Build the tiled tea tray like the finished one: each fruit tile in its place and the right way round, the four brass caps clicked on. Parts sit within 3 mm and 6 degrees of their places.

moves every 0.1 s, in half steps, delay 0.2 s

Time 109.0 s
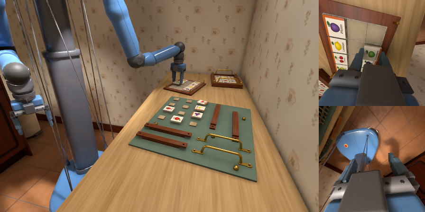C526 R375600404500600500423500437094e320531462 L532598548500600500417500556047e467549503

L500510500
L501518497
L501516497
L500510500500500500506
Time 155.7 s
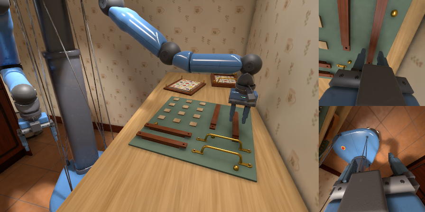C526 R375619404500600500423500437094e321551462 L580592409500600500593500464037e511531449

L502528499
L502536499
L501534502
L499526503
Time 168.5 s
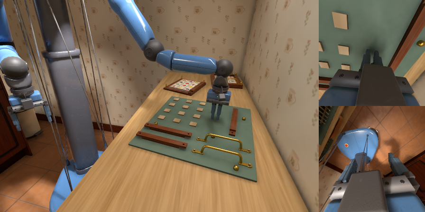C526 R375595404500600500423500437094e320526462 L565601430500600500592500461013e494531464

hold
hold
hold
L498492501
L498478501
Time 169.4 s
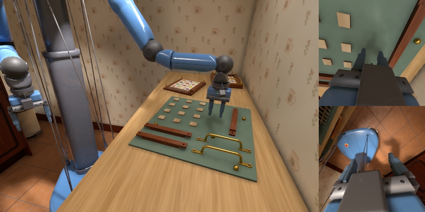C526 R375595404500600500423500437094e320526462 L565596430500600500592500461037e493531464

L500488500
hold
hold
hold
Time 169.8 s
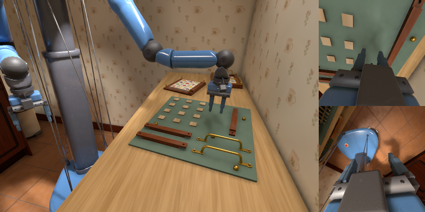C526 R375595404500600500423500437094e320526462 L565592430500600500592500461037e492532464

L505494496
L514486491
L525470483
L537458476
L546448467500502500500
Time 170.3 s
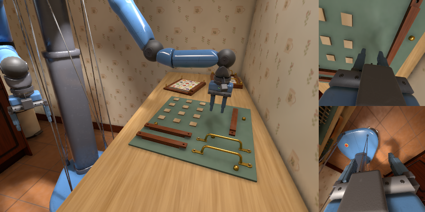C526 R375595404500600500423500437094e320526462 L566591429500600500592500461037e494530464

L550444465
L549444468500502500500
L541452474
L529466482
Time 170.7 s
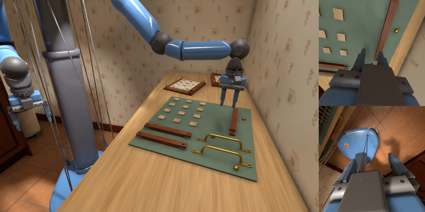C526 R375595404500600500423500437094e320526462 L575580423500600500592500460037e504520458

L516480488
L506492495
hold
hold
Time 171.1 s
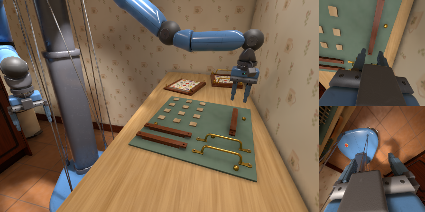C526 R375595404500600500423500437094e320526462 L582573418500600500591500459037e511511454

hold
hold
R500508500e500508500 L500508500e498510501
R500524500e500524500 L500524500e498526501
R500540500e500538500 L500540500e498540501
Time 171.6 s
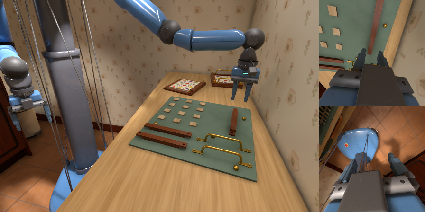C526 R375595404500600500423500437094e320526462 L582573418500600500591500459037e511510454

R500550500e502544499 L500548500e498544501
R500552500e502544499 L500550500e500544500
R500548500e502544499 L500548500e500544500
R500542500e500544500 L500544500e500544500
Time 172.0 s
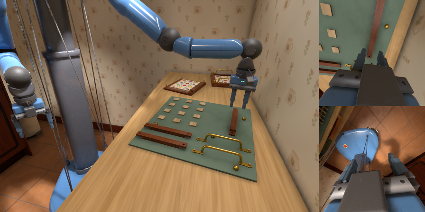C526 R375604404500600500423500437094e321534462 L582582418500600500591500459037e511518454

R500538500e500542500 L500538500e498544501
R500528500e498540501 L500528500e498544501
R500514500 L500514500
hold
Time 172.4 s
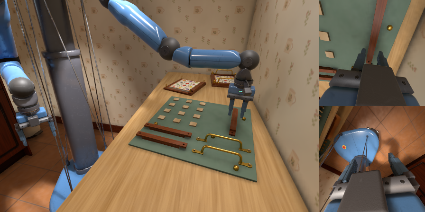C526 R375613404500600500423500437094e321543462 L582591418500600500591500459037e511527454

hold
hold
hold
L498514501
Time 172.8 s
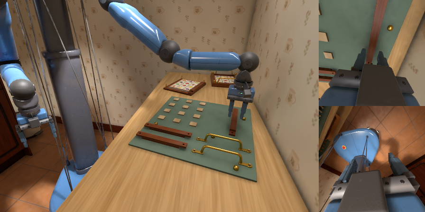C526 R375615404500600500423500437094e320546462 L582592418500600500591500459037e511530454

L499528503500502500500
L499536503
L501534502
L500526500
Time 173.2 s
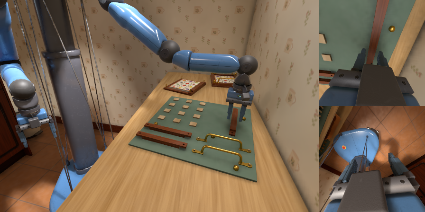C526 R375615404500600500423500437094e321546462 L582596419500600500591500459037e511530454

L500516500
hold
hold
L500500500499500498476
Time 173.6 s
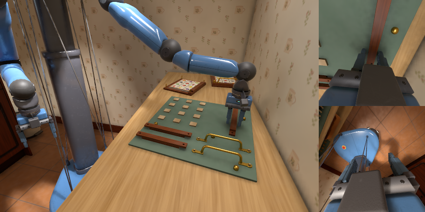C526 R375615404500600500423500437094e321546462 L582602419500600500591500459037e512529454

hold
hold
hold
hold
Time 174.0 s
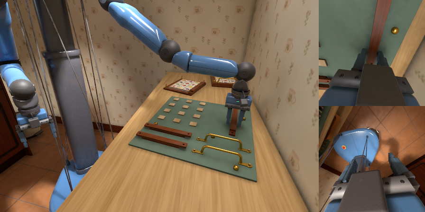C526 R375615404500600500423500437094e321546462 L582602419501600500591499459030e511530454

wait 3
R500494500 L500496500
R500482500e500484500 L500482500e502480499
R500468500e500466500 L500466500e502462499
R498456501e500456500 L500452500e500456500
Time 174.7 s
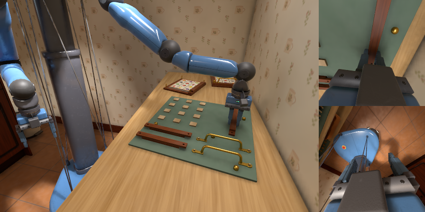C526 R375614404500600500423500437094e320546462 L582601419501600500591499459023e511530454

R498448501e500458500 L498446501e498460501
R500450500e500458500 L498450501e500460500
R500456500e500458500 L498458501e500456500
R500458500e500458500 L500458500e502456499
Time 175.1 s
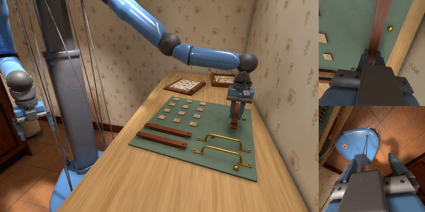C526 R375605404500600500423500437094e320538462 L582592419501600500591499459023e511522454

R500464500e502460499 L500462500e502454499
R500478500e502468499 L500476500e504460498
hold
hold
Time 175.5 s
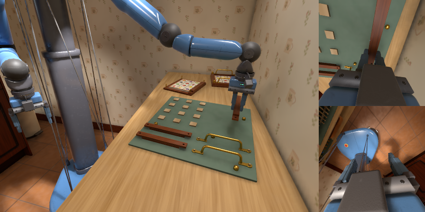C526 R375596404500600500423500437094e320528462 L582583419500600500591500459023e511512454

hold
hold
hold
L494498514
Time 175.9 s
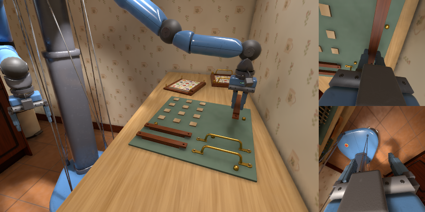C526 R375595404500600500423500437094e321526462 L582582419500600500591500459023e511510454

L485500529
L473504555500502500500
L465504579
L456506599501504502500
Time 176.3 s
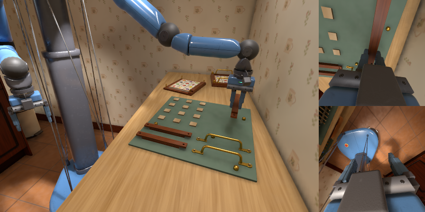C526 R375595404500600500423500437094e321526462 L581582422501600500591499459023e509514456

L452506608501504502500
L450508608500504500500
L448508609500504500500
L448508609501504502500
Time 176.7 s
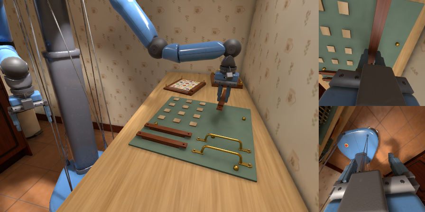C526 R375595404500600500423500437094e321526462 L572583442501600499590499456023e496530468

L451508610503504501500
L451506610503504501500
L451506610501504502500
L451508610500504500500
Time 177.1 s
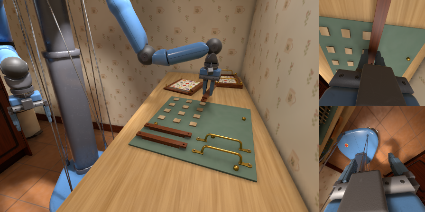C526 R375595404500600500423500437094e321526462 L561585465501600499589499453023e483540480

L451508610502504499500
L450508608503504501500
L451506610501504502500
L451506610500504500500
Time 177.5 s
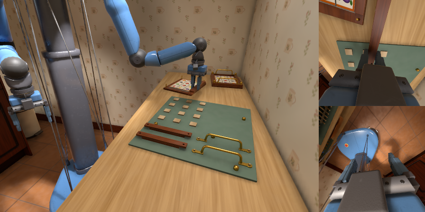C526 R375595404500600500423500437094e321526462 L550586490501600499587499451023e471544488

L451508610502504499500
L451508610503504501500
L451508610503504501500
L453506609502504499500
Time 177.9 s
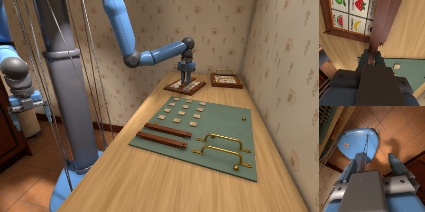C526 R375595404500600500423500437094e321526462 L539588514501600499585499448023e463546492

L452506608500504500500
L456510599501504502500
L465512584
L477510558503502501500
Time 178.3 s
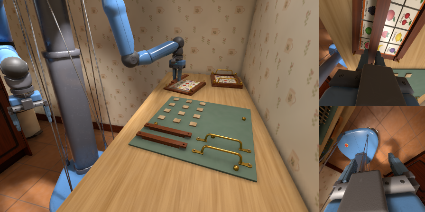C526 R375595404500600500423500437094e321526462 L528589537501600499584498445023e460546497

L488508530
L496506511
L499502503
hold
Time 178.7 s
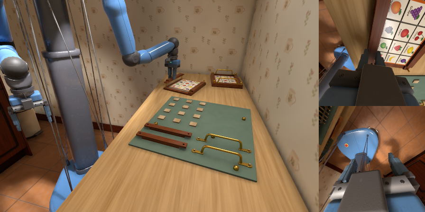C526 R375595404500600500423500437094e321526462 L522592550500600499583499444023e461546500

hold
L502502499
L502506499
L500514500
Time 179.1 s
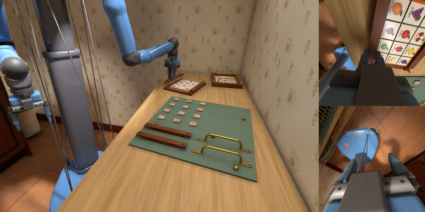C526 R375595404500600500423500437094e321526462 L522592551500600500583500444023e461546500

L500518500
L500512500
hold
hold
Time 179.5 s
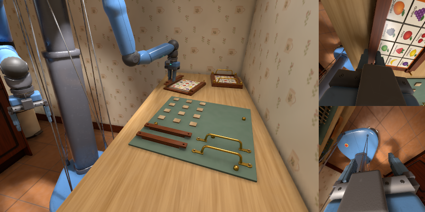C526 R375595404500600500423500437094e321526462 L522596551500600500583500444023e461546500

L500506500
L500514500
L498518501
L498518501
L498512501
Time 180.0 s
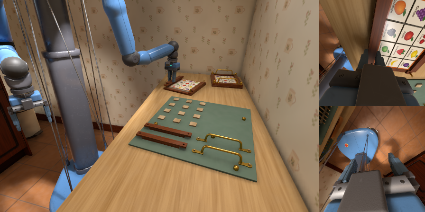C526 R375595404500600500423500437094e321526462 L522597551500600500583500444023e461546500

L498508501500500500510
L498504501500500500508
hold
hold
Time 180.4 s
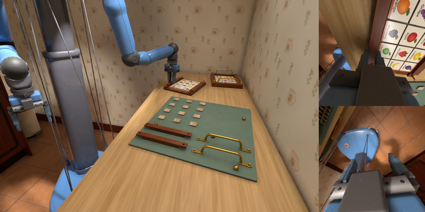C526 R375595404500600500423500437094e321526462 L522600551501600499583499444023e460546500

hold
hold
L501488493500502500500
L500474482500504500500
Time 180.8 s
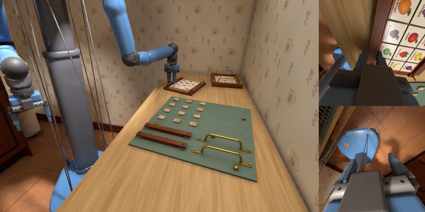C526 R375595404500600500423500437094e321526462 L522600551501600499583499444031e460546500

L499464456500510500500
L497462428500518500500
L494474401500524500500
L493490384500528500503
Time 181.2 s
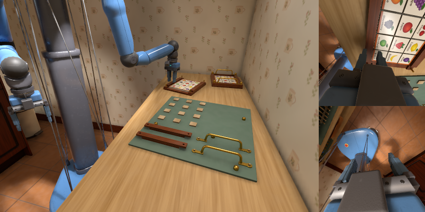C526 R375595404500600500423500437094e321526462 L522595544501600500580499439031e459547498

L491498376500530500500
L490500374498530501505
L490502374498530501500
L488502375498532501500
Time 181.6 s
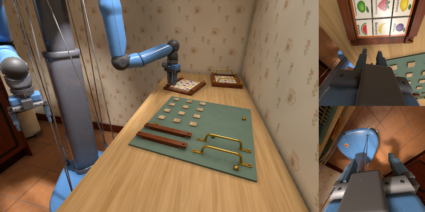C526 R375595404500600500423500437094e320526462 L520592519501600500565500424031e449548489

L487500375498532501500
L484500375497530499500
L484500375497530499500
L484502375498530501500
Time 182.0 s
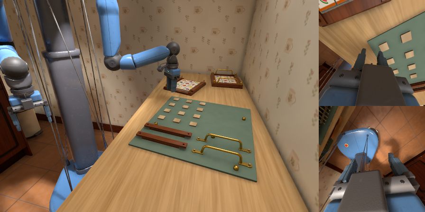C526 R375595404500600500423500437094e320526462 L517592491500600500545500411036e440548486

L482502375498532501500
L480500376498532501500
L480500376498530501500
L480500374498530501500
